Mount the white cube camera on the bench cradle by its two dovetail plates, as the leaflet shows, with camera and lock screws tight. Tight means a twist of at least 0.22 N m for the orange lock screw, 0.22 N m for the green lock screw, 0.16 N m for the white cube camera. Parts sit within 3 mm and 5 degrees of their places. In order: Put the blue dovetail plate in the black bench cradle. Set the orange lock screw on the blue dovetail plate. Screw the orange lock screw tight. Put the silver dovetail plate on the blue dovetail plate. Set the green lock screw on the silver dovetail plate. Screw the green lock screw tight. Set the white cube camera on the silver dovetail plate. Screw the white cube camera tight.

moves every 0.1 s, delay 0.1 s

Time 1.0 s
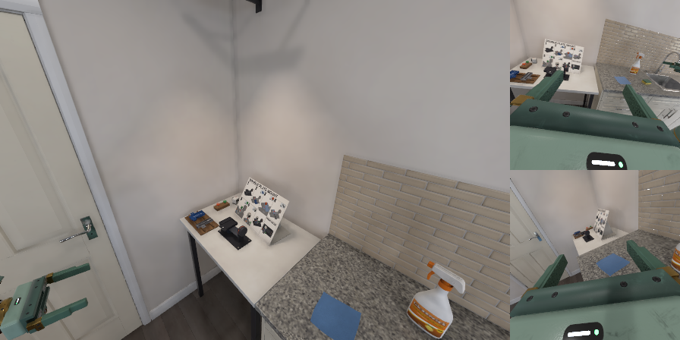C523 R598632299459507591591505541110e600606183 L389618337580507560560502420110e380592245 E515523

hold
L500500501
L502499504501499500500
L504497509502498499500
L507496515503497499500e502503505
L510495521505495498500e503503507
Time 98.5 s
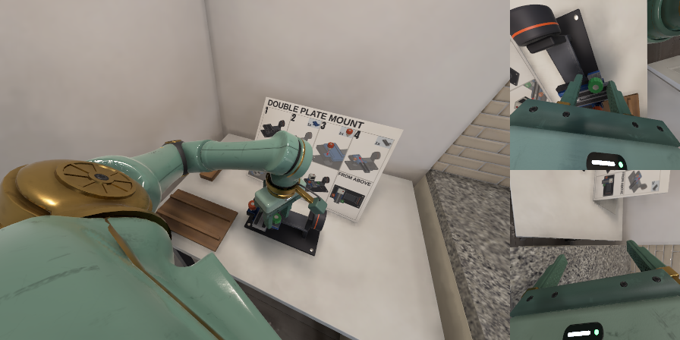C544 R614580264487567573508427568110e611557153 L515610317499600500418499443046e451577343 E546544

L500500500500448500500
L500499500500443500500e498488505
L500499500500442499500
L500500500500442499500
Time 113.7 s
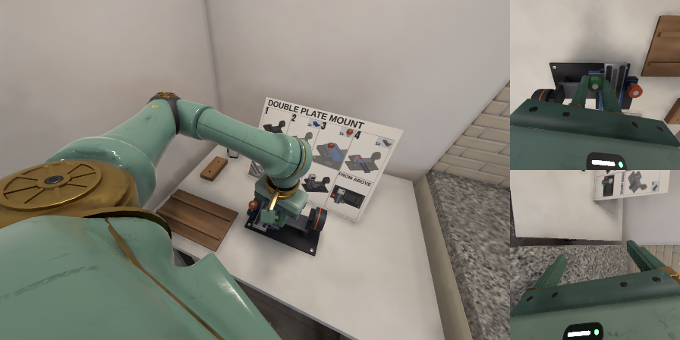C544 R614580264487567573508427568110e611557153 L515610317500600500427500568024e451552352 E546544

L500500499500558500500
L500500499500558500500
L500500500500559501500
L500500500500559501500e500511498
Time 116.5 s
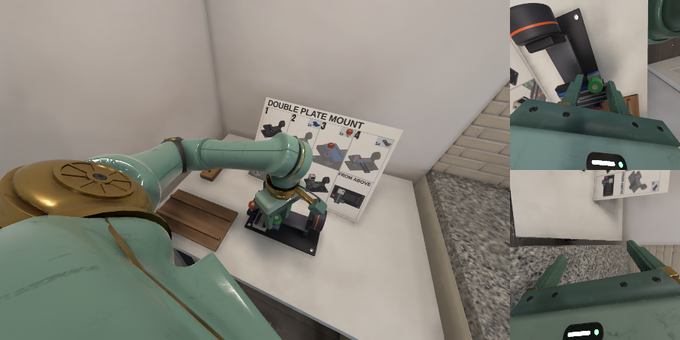C544 R614580264487567573508427568110e611557153 L515610317499600500418499442043e451576344 E546544

L500488499
L499478501500498500500
L498477510500487500500e499480509
L497481521500474500500e492480507
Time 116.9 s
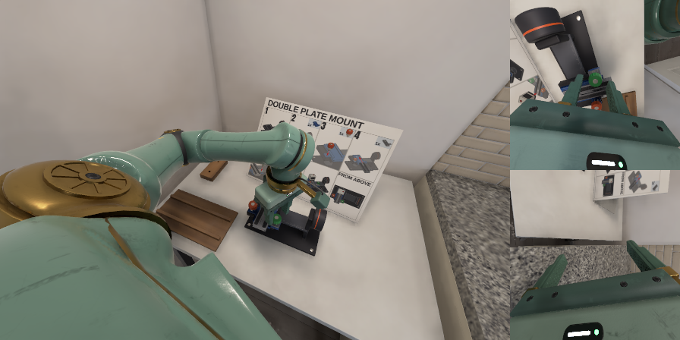C544 R614580264487567573508427568110e611557153 L515604318499600500420500439043e452571346 E546544

L494483536500466500500e482478506
L490483548500462500540e475478504
L487484554500461499540
L485485556500460499540
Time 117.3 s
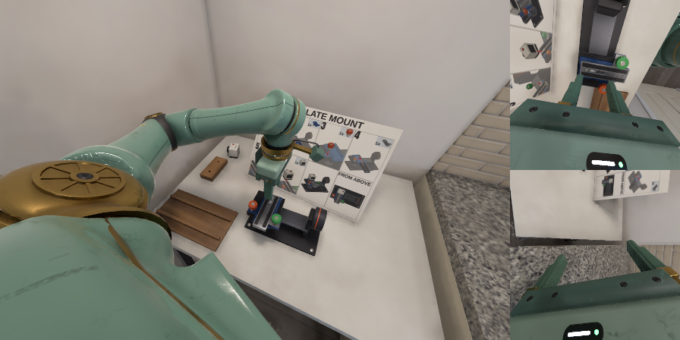C544 R614580264487567573508427568110e611557153 L511597335499600500462499408058e445562348 E546544

L482486556500459500515
L480486555501459500500
L478487554501457500500
L475488555501455500500
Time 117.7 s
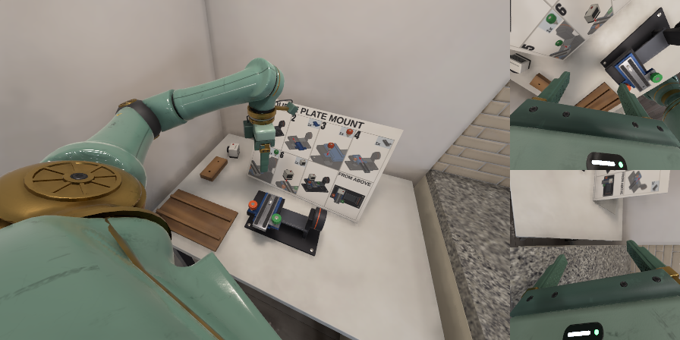C544 R614580264487567573508427568110e611557153 L502590363500600499533499405088e434552348 E546544

L474489553501453500500
L474491551501452500500
L474493548501451500500
L475497543501451500500
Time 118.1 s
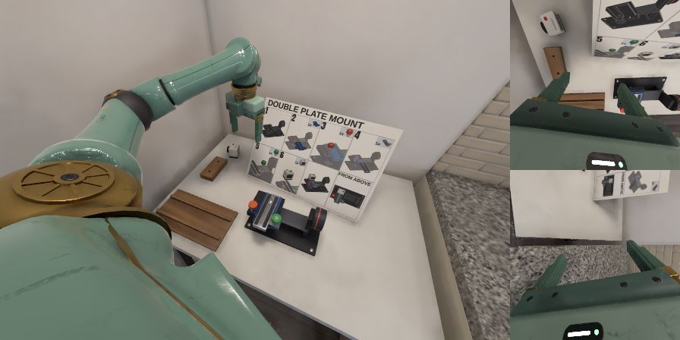C544 R614580264487567573508427568110e611557153 L492587383500600499583499444088e431549348 E546544

L476500540501450500500
L478504537501450500500
L481509533501451501500
L484514529500450501500
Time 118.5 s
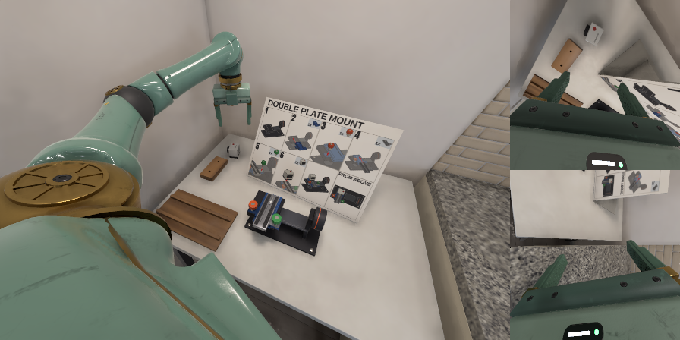C544 R614580264487567573508427568110e611557153 L482587400501600499599499517088e433547348 E546544

L488520525501451500500
L492527523501451500500
L496535519501451500500
L500542515501453501500
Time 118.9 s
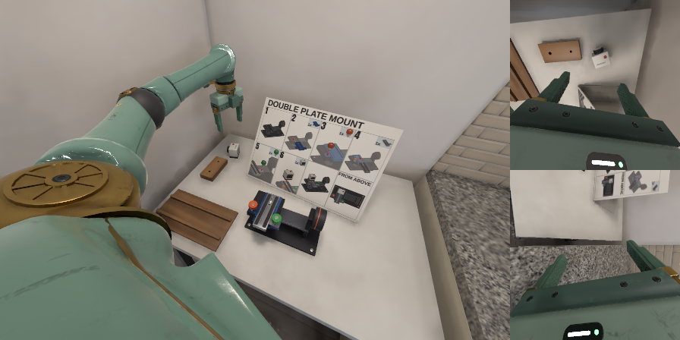C544 R614580264487567573508427568110e611557153 L477597411501600499560500580088e438548350 E546544

L503544510500463501500
L504541506501475500500
L503526502501488500500
hold
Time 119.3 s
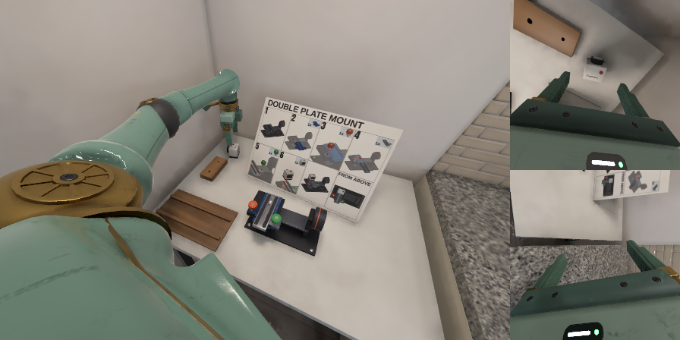C544 R614580264487567573508427568110e611557153 L478615415500600500514500599088e445555350 E546544

hold
hold
L500500499500500500500
hold
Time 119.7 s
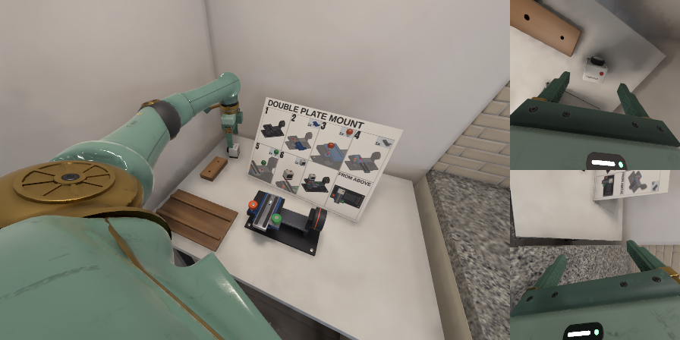C544 R614580264487567573508427568110e611557153 L478615415500600500514500599088e445555350 E546544

L500505500
L500515500500502501500
L500522499
L500523499
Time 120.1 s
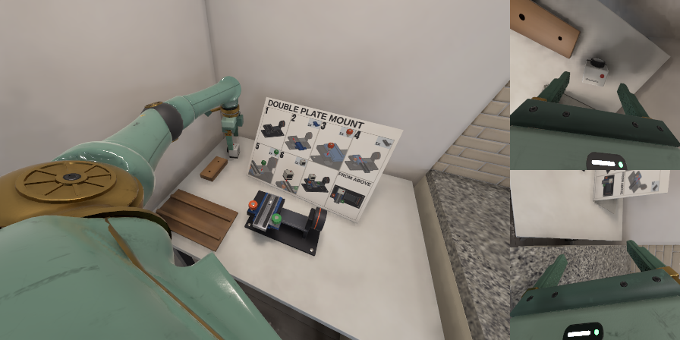C544 R614580264487567573508427568110e611557153 L478620415500600500515500599088e446556350 E546544

L500520500
L499517500
L500511500
L500505500
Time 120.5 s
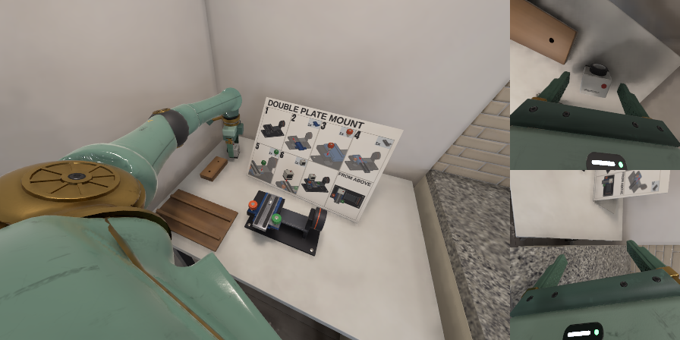C544 R614580264487567573508427568110e611557153 L478628415500600500515500599088e449560350 E546544

L500501500501500500460
L500500500501500500460
L499500500500500500460
L500499500500500500483
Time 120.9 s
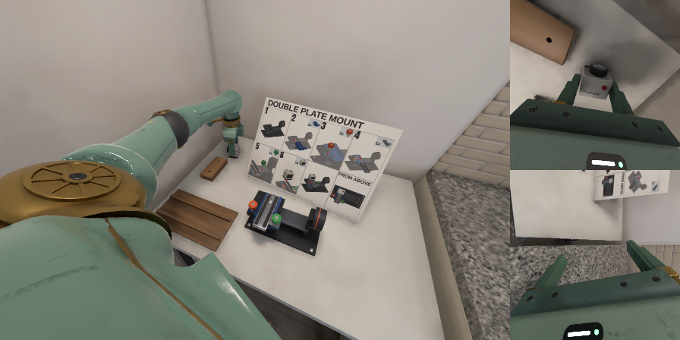C544 R614580264487567573508427568110e611557153 L478629415500600501515500599048e449561350 E546544

hold
hold
L499493499500501500500
L499482499500502500500
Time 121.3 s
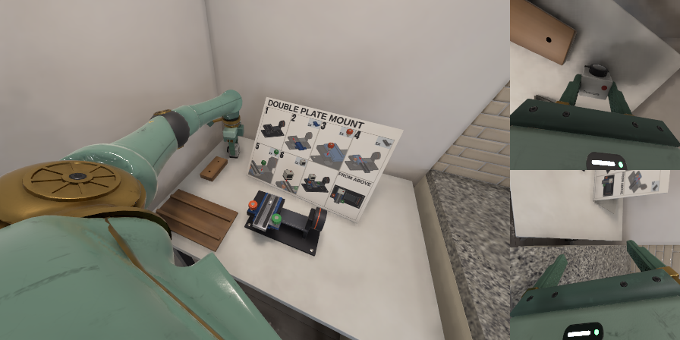C544 R614580264487567573508427568110e611557153 L478629415499600500516500599047e449561349 E546544

L500468495500506500500
L501457488499511500500
L503450482499517500500
L506449476499521500500
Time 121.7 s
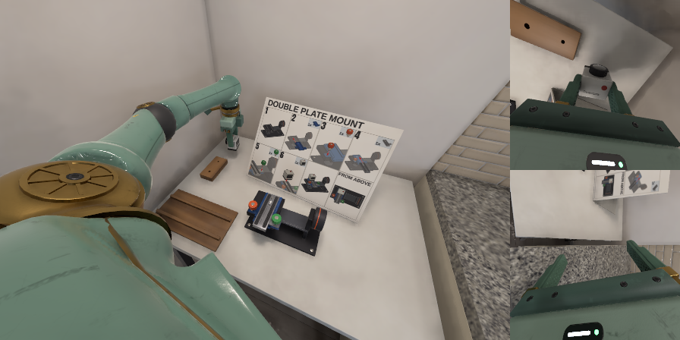C544 R614580264487567573508427568110e611557153 L479614412499600501528499596047e442556349 E546544

L510452470499525500500e478479497
L515457465499529500500e483483497
L521465460499533500500e488489497
L526475456499536500500
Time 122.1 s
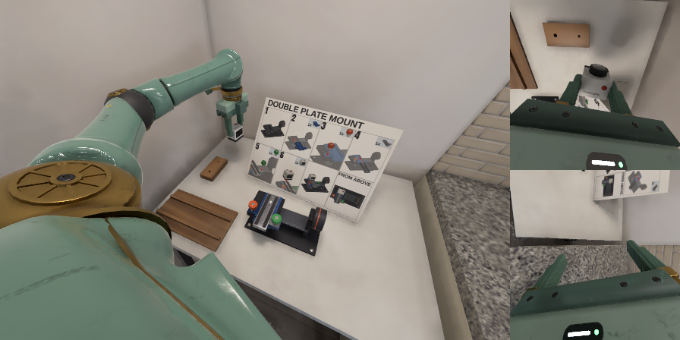C544 R614580264487567573508427568110e611557153 L485593396500600501569499573048e431547348 E546544

L529485453499536500500
L530494450499535500500
L528501448499533501500
L525505447499530501500
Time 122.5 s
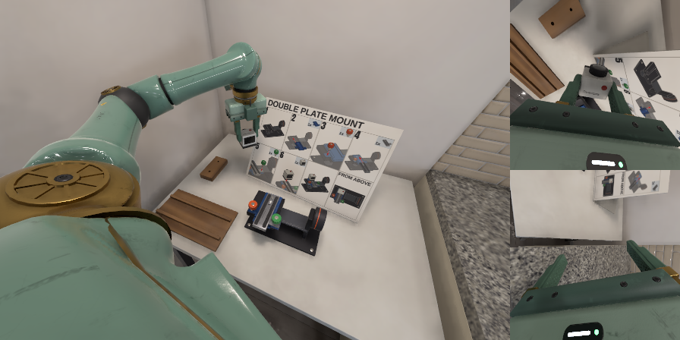C544 R614580264487567573508427568110e611557153 L496589378500600501594499534047e430547347 E546544

L522506446499526500500
L519506445499524500500
L516506443499523500500
L514505443499522500500
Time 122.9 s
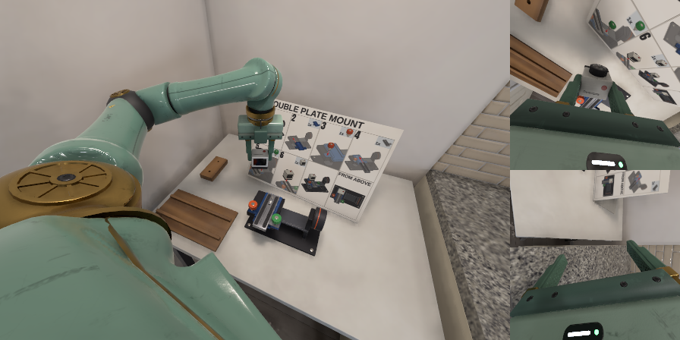C544 R614580264487567573508427568110e611557153 L506592351500600501600500492047e434549348 E546544

L511504446499520500500
L508503451499518500500
L505506462499515500500
L503510475499512500500
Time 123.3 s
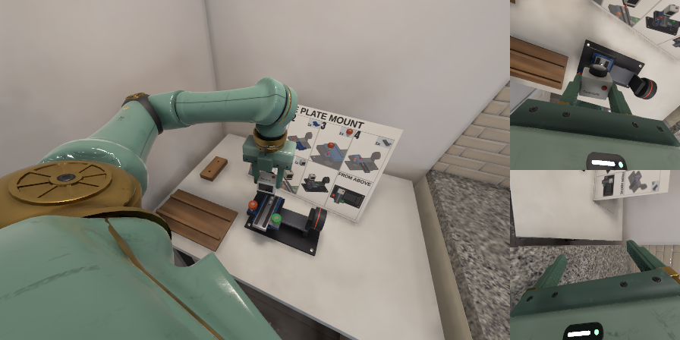C544 R614580264487567573508427568110e611557153 L509593333501600501595500468047e439551350 E546544

L501510487499508500500
L500505495
L500501499500501500500
hold
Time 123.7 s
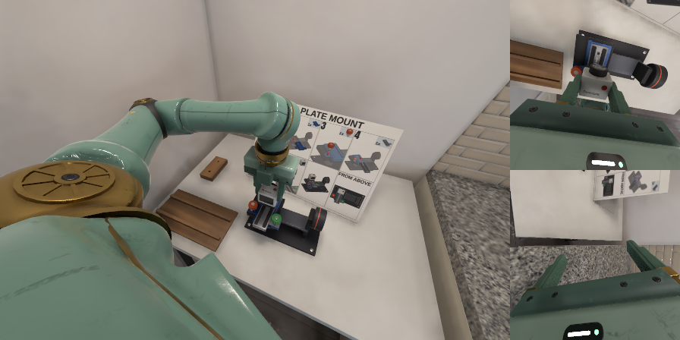C544 R614580264487567573508427568110e611557153 L510597328500600500591500459047e441554350 E546544

hold
L504500507
L509501515500499501500
L508506517
L505511515499499500500
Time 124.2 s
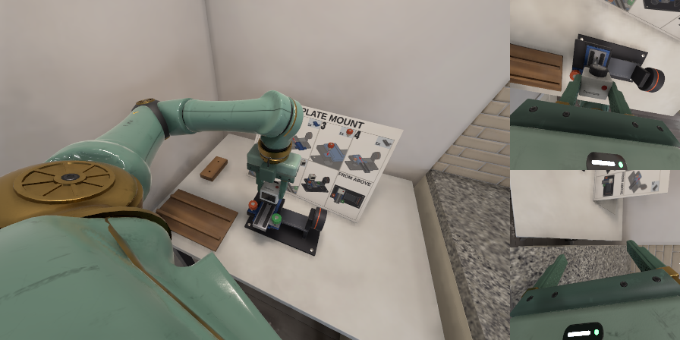C544 R614580264487567573508427568110e611557153 L512597331500600500591500459047e443554350 E546544

L502512511
L500511506500500500500
L499509503
L500506501
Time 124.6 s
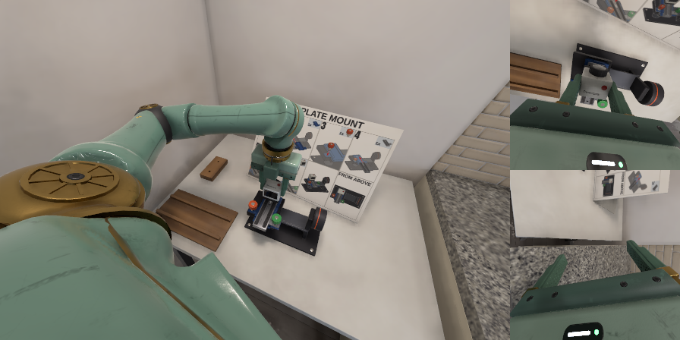C544 R614580264487567573508427568110e611557153 L513603336499600499592500460047e443557349 E546544

L500504500
L500502500
L500501501
L500501502
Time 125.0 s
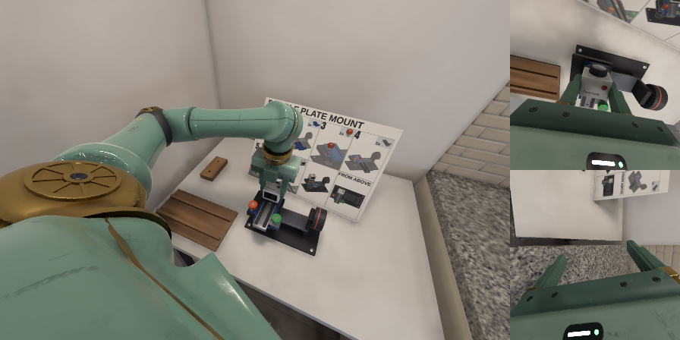C544 R614580264487567573508427568110e611557153 L513605336499600499592500460047e442559349 E546544

L501502503
L501501503
L500501502
L500502500
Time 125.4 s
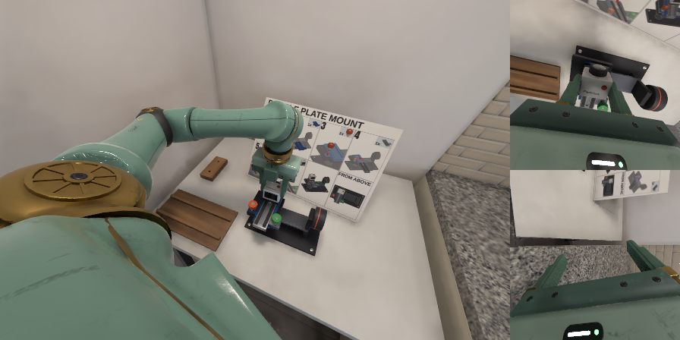C544 R614580264487567573508427568110e611557153 L514605337499600499592500460047e443559349 E546544

L499503500
L499504500501501500500
L499504500501505500500
L499503500501508500500
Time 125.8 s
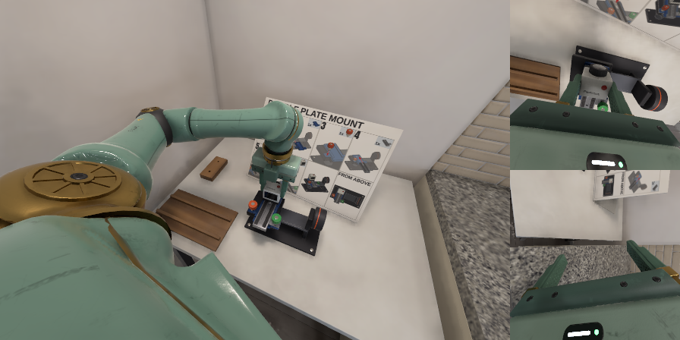C544 R614580264487567573508427568110e611557153 L513605337499600499591500459047e443559349 E546544

L499498500501506500500
L499494500
L499493500
hold
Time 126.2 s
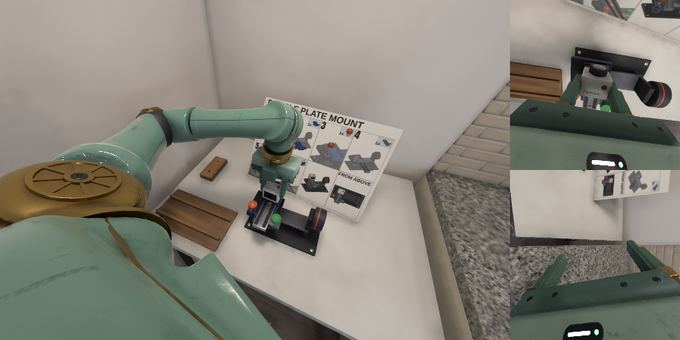C544 R613580263487567573508427568110e611557153 L513605336499600499588500453047e442559349 E546544

hold
hold
L500496500500523500500
L500499500500547500500
L499500500500554500500e502514496
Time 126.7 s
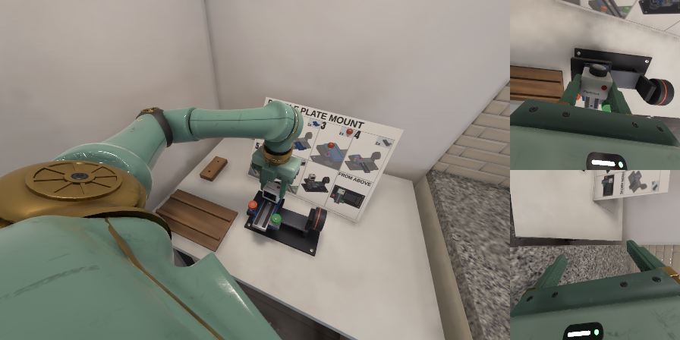C544 R614580264487567573508427568110e611557153 L513605337499600499574500432047e443561348 E546544

L499500500500554500500
L499500500500554500500
L499500500500555500500
L499500500500554500500
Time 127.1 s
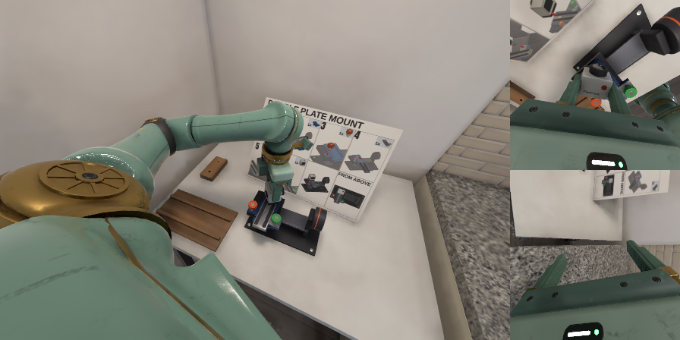C544 R614580264487567573508427568110e611557153 L513605337499600499510499401047e443565347 E546544

L499500500500551500500
L499500499499532500500
L499500499499510500524
hold
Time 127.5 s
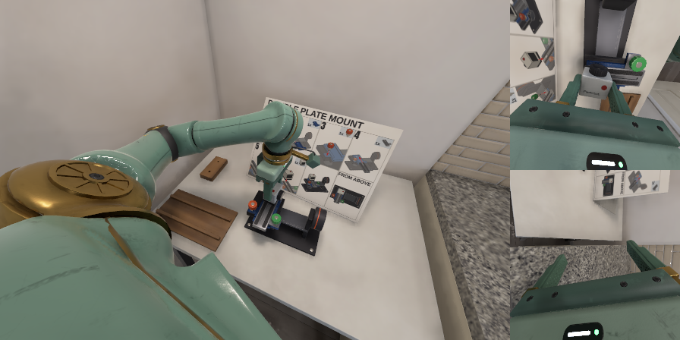C544 R614580264487567573508427568110e611557153 L513605337499600500445499416047e444569346 E546544

hold
L500500500500500500500
L500500500500496500500
L500500499500475500500e500497501
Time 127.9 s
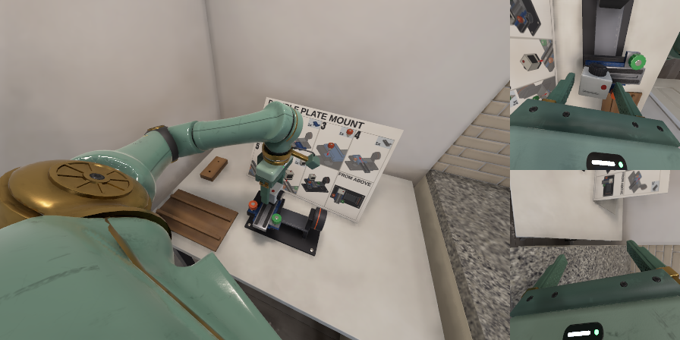C544 R614580264487567573508427568110e611557153 L513605337499600499444499417071e444569346 E546544

L500499499500453500500
L500499500500443500500
L500500500500442500500
L500500500500441500500
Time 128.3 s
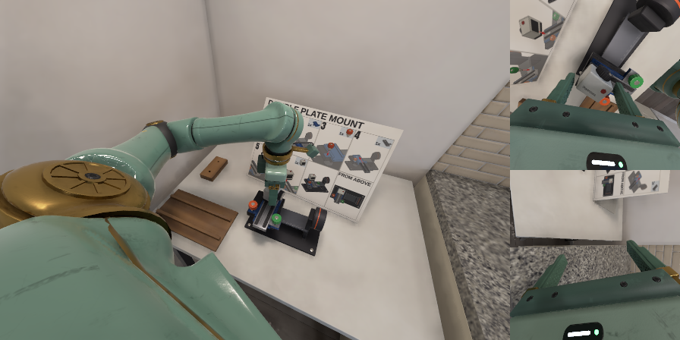C544 R614580264487567573508427568110e611557153 L513605337499600499500499400071e444565347 E546544

L500499500500441500500
L500499500501441500500e499492502
L500499499501441500500
L500500499500441500500
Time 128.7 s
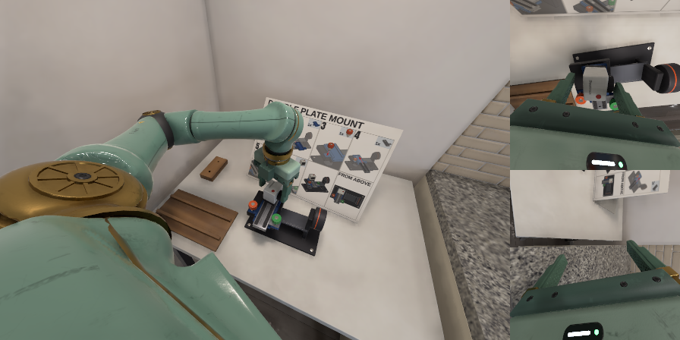C544 R614580264487567573508427568110e611557153 L513606337499600499578500437071e443561349 E546544

L500499500500441500500
L500499500500441500500
L499499500500441500500
L499500500500442500500
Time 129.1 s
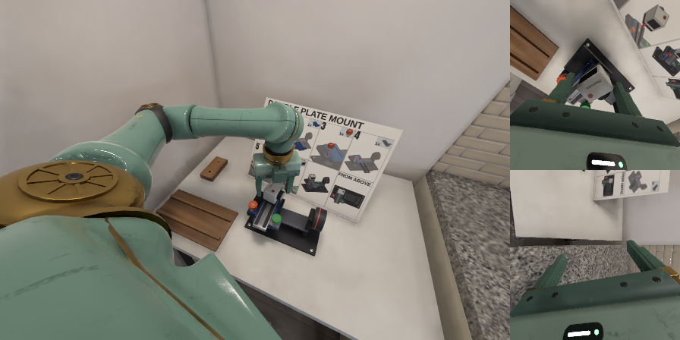C544 R614580264487567573508427568110e611557153 L514606337499600499597501523071e443556350 E546544

L500500499500445500500
L500499499500467500500
L500499500500489500464
hold
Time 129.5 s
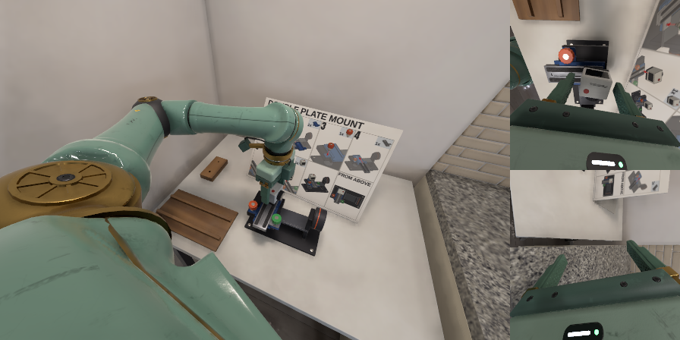C544 R614580264487567573508427568110e611557153 L514606337499600499557501582071e442553350 E546544

hold
hold
L500499500500505500500
L500500500500525500500
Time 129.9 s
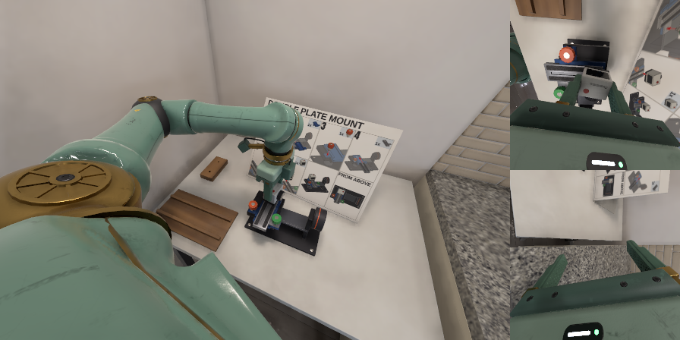C544 R614580264487567573508427568110e611557153 L514606337499600499556501583047e442553350 E546544

L500500500500547500500
L499500500500557500500
L499500500500559500500e500512498
L500500500500559500500
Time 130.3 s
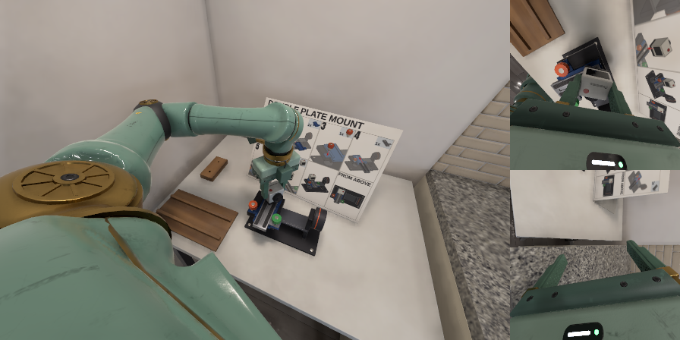C544 R614580264487567573508427568110e611557153 L513606337499600499593501537047e442555350 E546544

L500500500500558500500
L500500500500558500500
L500500500500559500500
L500500500500558500500
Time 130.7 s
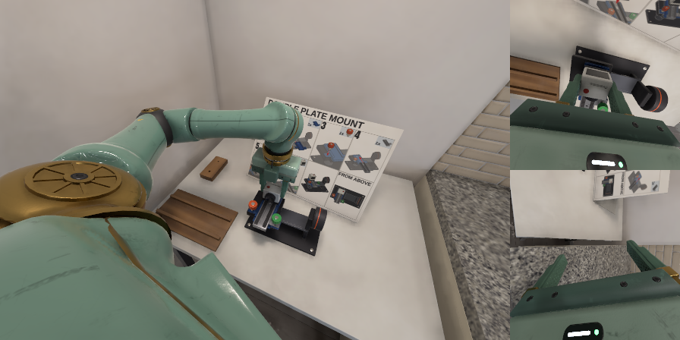C544 R614579264487567573508427568110e611557153 L513605337499600499587500450047e443560349 E546544

L500500500500558500500e502512496
L500500500500560500500
L500500500500560501500
L500500499500558501500e504514496
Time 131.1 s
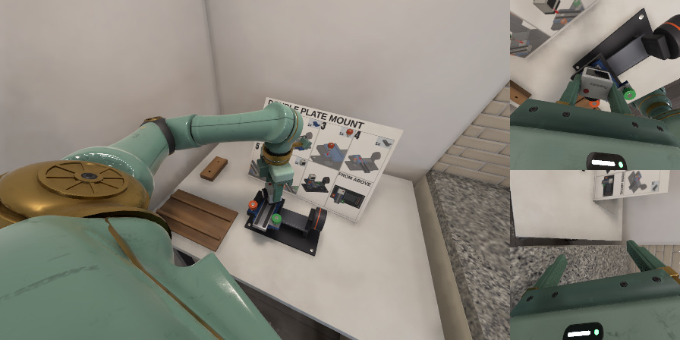C544 R614580264487567573508427568110e611557153 L514606337499600500515500401047e443565347 E546544

L500500499500554501500
L500500499500534501500
L500500499500512501524
hold
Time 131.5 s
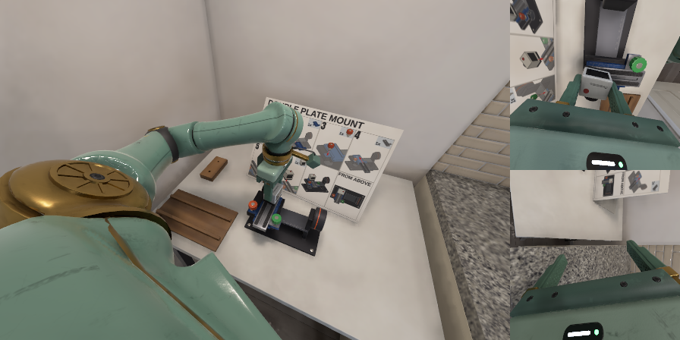C544 R614580264487567573508427568110e611557153 L514606337499600500444499417050e445569346 E546544

hold
L499499500500500500500
L499499500500496500500
L499500500500475500500
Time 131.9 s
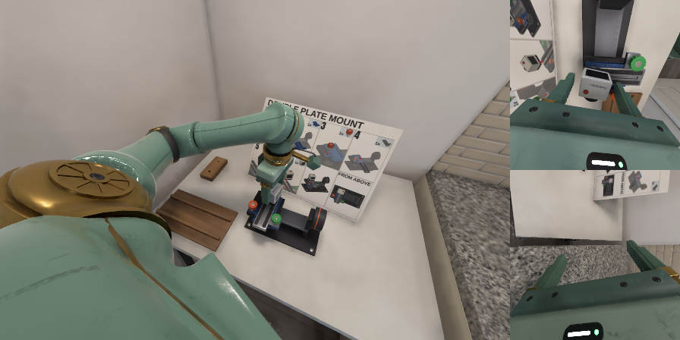C544 R614580264487567573508427568110e611557153 L514606337499600500444499417071e444569346 E546544

L500500500500452500500
L500499500500443500500
L500499500500442500500e497490503
L500499500501442499500
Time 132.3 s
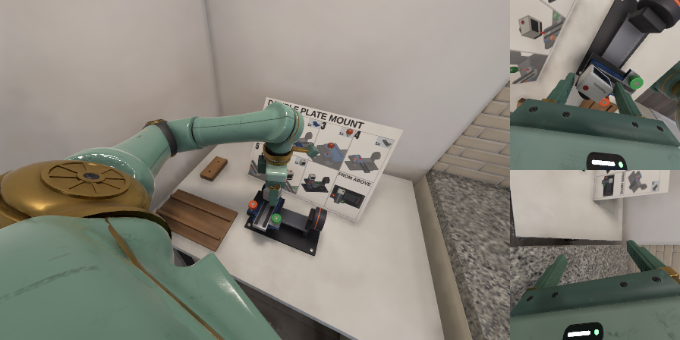C544 R614580264487567573508427568110e611557153 L513606337498600499511499401071e443564348 E546544

L500499499501441500500
L499500499500441500500
L500500500500441500500
L500499500500441500500
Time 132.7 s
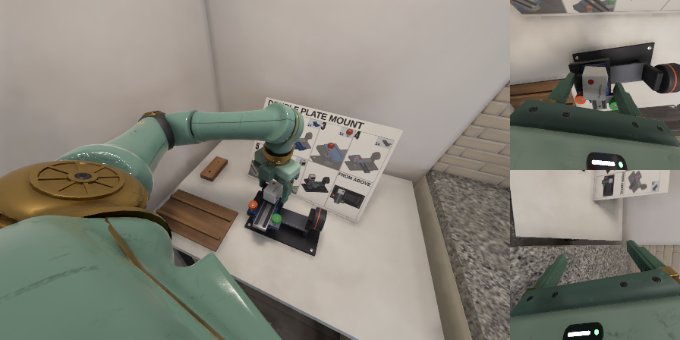C544 R614580264487567573508427568110e611557153 L513606337499600499578501437071e443560349 E546544

L500499500500441500500
L499500500500441500500
L499500500500441500500
L500499499500441500500
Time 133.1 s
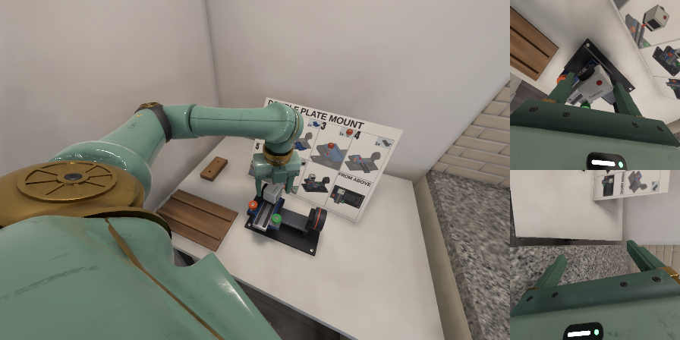C544 R614580264487567573508427568110e611557153 L513606337499600499598501522071e442556350 E546544

L500499499500445500500
L500499500500467500500
L500500500500489500464
hold
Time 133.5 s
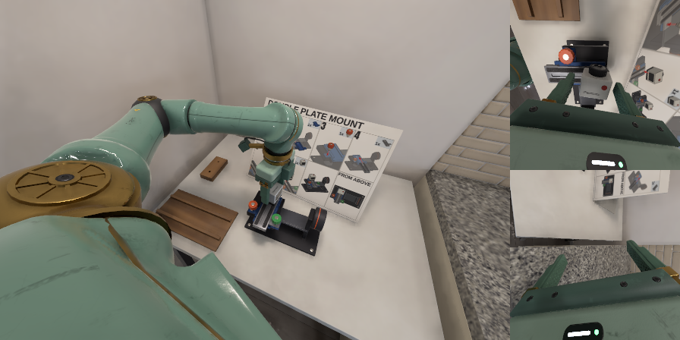C544 R614580264487567573508427568110e611557153 L513606337499600499557501582071e442553350 E546544

hold
hold
L500499500500504500500
L499499500500525500500e500507499
